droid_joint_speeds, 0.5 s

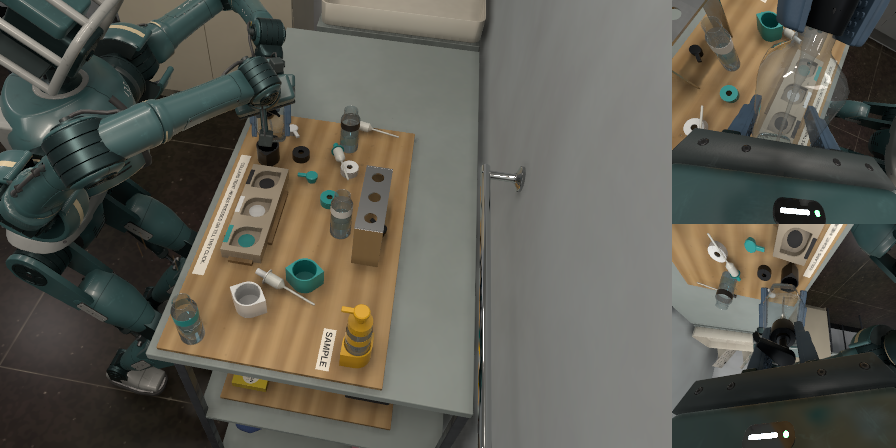R joints 138 13 -120 86 -10 59 105, 407 85 289, -14 60 -79, -88 -45 -18, 29. L joints 109 64 -93 121 -61 58 -22, 400 123 195, 15 -65 -74, -97 -24 1, 61. Torso joints 261. Base. Camera 681 -761 1004, -9 63 -78, 98 18 3

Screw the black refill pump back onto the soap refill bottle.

[-0.01, 0.00, 0.00, -0.01, 0.00, 0.01, 0.00, 0.34, 0.00, 0.00, 0.00, 0.00, 0.00, 0.00, 0.00, 0.53, 0.000, 0.000, 0.000, 0.000]
